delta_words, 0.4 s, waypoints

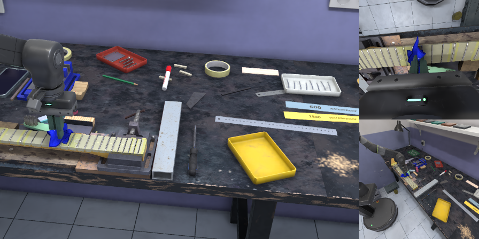R -295 705 936, 1 100 1, -100 1 10, 4. Camera 785, 2 57 82, 100 -4 0

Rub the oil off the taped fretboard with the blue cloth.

R right 29 down 3 tipaway 0 open 1
